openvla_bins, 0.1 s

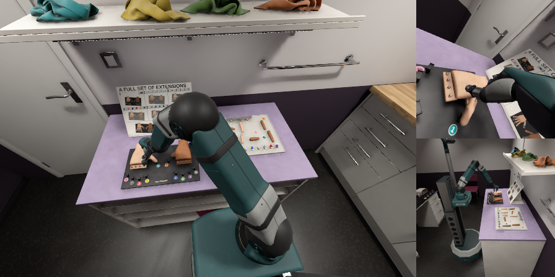R -307 71 826, -11 54 84, -74 -61 29, 0, tips 56 42 118, 21 47 122, 6 40 64. Base. Head -9 52. Camera 781, 0 -62 -78

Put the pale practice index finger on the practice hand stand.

132 126 128 130 130 124 0 128 128 128 128 128 128 128 128 128 128 128 128 128 128
